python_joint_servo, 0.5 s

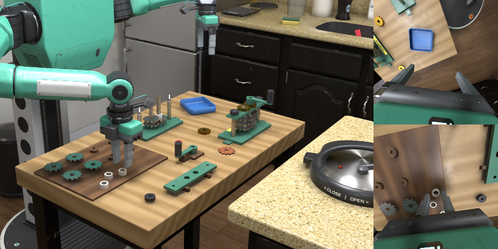R joints 85 52 -92 98 -94 84 -43, 604 -294 48, 1 1 -100, 100 1 1, 31. L joints 108 72 -94 127 -78 96 -69, 436 329 203, 1 -1 -100, -82 58 -2, 110. Torso joints 620. Base. Camera 1488 -1198 699, -55 74 -40, 80 60 1
right.servo_j([1.486, 0.900, -1.614, 1.716, -1.642, 1.459, -0.758])
right.gripper.move(0.031)
left.servo_j([1.881, 1.252, -1.636, 2.220, -1.363, 1.678, -1.206])
left.gripper.move(0.110)
torso.move(0.620)
base.move(0.000, 0.000, 0.000)

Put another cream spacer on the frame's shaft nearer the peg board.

right.servo_j([1.451, 0.896, -1.625, 1.705, -1.669, 1.423, -0.764])
